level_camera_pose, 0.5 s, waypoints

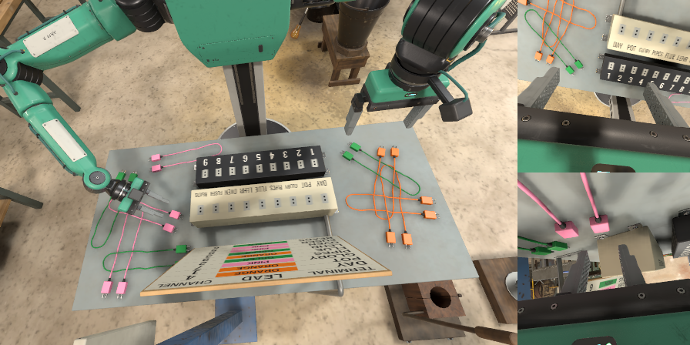R -378 757 247, 75 62 -23, 30 0 96, 38. L 214 402 295, 0 100 0, -100 0 -9, 110. Camera 818, -6 90 44, 100 7 0
R406689312575562477530500596038 L554600324500600500400500491110

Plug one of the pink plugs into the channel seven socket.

R404690312581553473532500595038 L553600324500600500400500491110
